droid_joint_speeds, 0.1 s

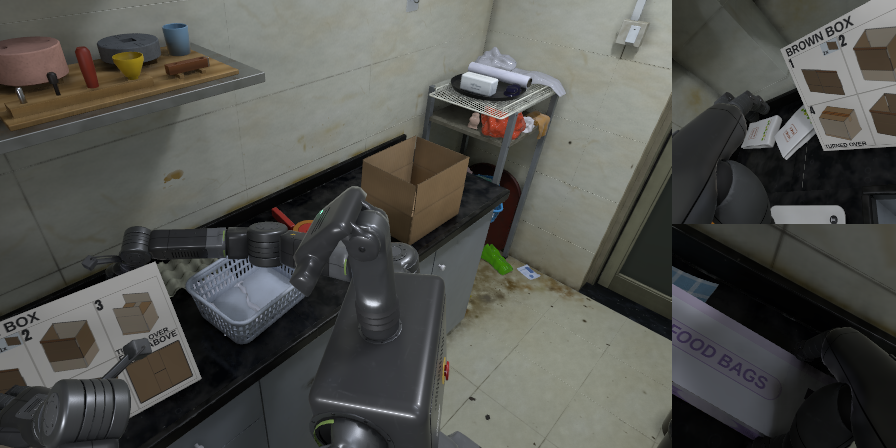R joints 88 15 -69 42 52 -66 62, 758 -167 64, 0 28 -96, 86 -49 -14, 69, tips 16 8 125, 21 93 127, 3 90 126, -12 90 122, -28 103 103. L joints 98 65 -52 126 71 -92 49, 470 261 303, 21 0 -98, -97 9 -21, 96, tips 16 36 106, 21 -129 107, 4 -131 108, -12 -131 105, -31 -125 83. Torso joints 183. Base. Camera -2 472 934, 21 -77 -60, -96 -28 2

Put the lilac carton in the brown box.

[0.06, 0.32, 0.08, 0.46, 0.04, -0.26, 0.02, 0.44, 0.000, 0.000, 0.000, 0.000, 0.000, 0.000, 0.000, 0.000, 0.000, 0.000, 0.000, 0.000, 0.000, 0.000, 0.000, 0.00, 0.00, 0.00, 0.00, 0.00, 0.00, 0.00, 0.00, 0.000, 0.000, 0.000, 0.000, 0.000, 0.000, 0.000, 0.000, 0.000, 0.000, 0.000, 0.000, 0.000, 0.000, 0.000, 0.000, 0.000, 0.000, 0.00]
